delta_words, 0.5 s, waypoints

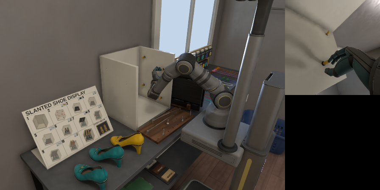R 136 480 1298, 66 -2 75, -54 -71 45, 22, tips 13 22 104, 20 57 105, 6 57 105. Base. Camera 773, 1 45 89, 100 -2 0

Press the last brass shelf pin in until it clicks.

R right 13 away 12 tipaway 0 open 1t500499500i500500500m500500500 B500500500
